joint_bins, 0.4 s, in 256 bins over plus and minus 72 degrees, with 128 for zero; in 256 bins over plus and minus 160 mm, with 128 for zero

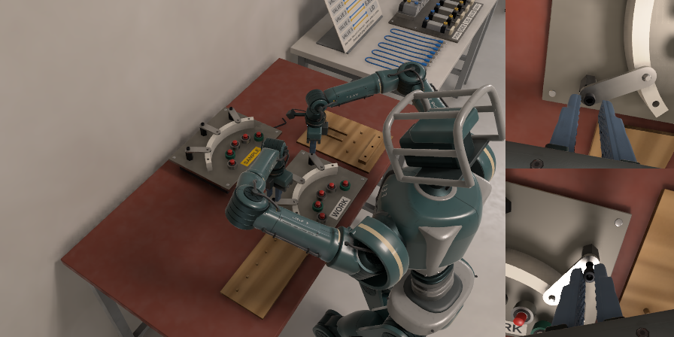R joints 106 27 -109 88 -75 79 -162, 500 -114 81, 0 0 -100, 63 -78 0, 12. L joints 116 32 -120 103 -71 71 163, 447 136 81, 0 0 -100, -98 -18 0, 21. Torso joints 382. Base. Camera -215 813 1239, 51 -45 -74, -69 -72 -3

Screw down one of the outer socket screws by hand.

126 128 127 128 126 126 129 0 126 128 127 128 125 125 129 49 128 128 128 128
